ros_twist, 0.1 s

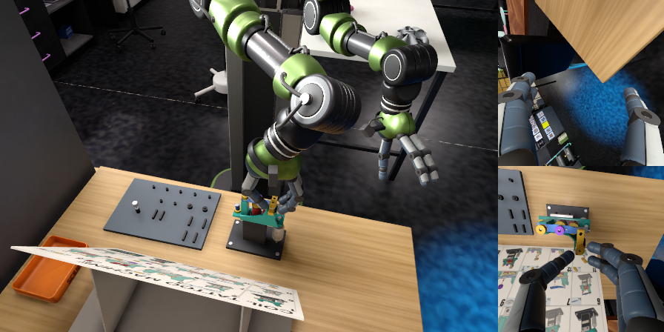R 573 138 1043, -1 6 -100, -13 99 6, 18, tips 0 -18 146, 12 18 147, -12 17 146. L 413 404 1008, 61 33 -72, -63 -34 -69, 126, tips 0 75 145, 12 -74 147, -12 -74 147. Base. Camera 952 165 1533, -68 -13 -72, -20 98 1

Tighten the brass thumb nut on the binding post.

right_twist: {linear: {x: -0.011, y: 0.013, z: 0.003}, angular: {x: 0.00, y: 0.02, z: 1.68}}
right_gripper: {position: 0.018}
right_thumb: {thumb_x: 0.000, thumb_y: 0.000, thumb_z: 0.000}
right_index: {index_x: 0.000, index_y: 0.000, index_z: 0.000}
right_middle: {middle_x: 0.000, middle_y: 0.000, middle_z: 0.000}
left_twist: {linear: {x: 0.000, y: 0.000, z: 0.000}, angular: {x: 0.00, y: 0.00, z: 0.00}}
left_gripper: {position: 0.126}
left_thumb: {thumb_x: 0.000, thumb_y: 0.000, thumb_z: 0.000}
left_index: {index_x: 0.000, index_y: 0.000, index_z: 0.000}
left_middle: {middle_x: 0.000, middle_y: 0.000, middle_z: 0.000}
cmd_vel: {linear: {x: 0.000, y: 0.000}, angular: {z: 0.00}}
